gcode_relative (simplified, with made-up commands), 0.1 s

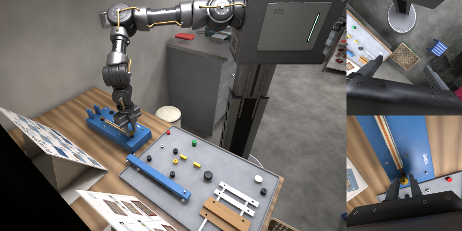R 283 -632 89, 0 0 -100, -77 64 0, 27. L 295 112 466, 0 0 -100, 0 100 0, 110. Camera 922 -393 714, -77 -5 -64, -5 100 -2

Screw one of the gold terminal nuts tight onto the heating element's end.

T1 G91 G1 X0.0 Y0.0 Z0.0 A0.1 B-0.2 C12.0 S26.8
